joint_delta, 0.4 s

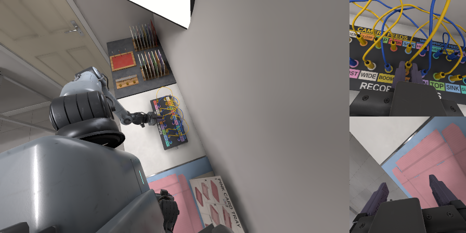R joints -48 14 -32 132 -20 -90 -1, 39 -54 228, -22 17 -96, 78 -57 -28, 94. L joints -16 64 -70 92 46 -7 59, 241 400 108, 76 -10 -65, -13 -99 0, 15. Torso joints 706. Head 64 68. Camera 185 51 994, 16 34 -93, 90 -44 0

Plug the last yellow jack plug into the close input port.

R500500500500500500500500 L506467503452492517506486
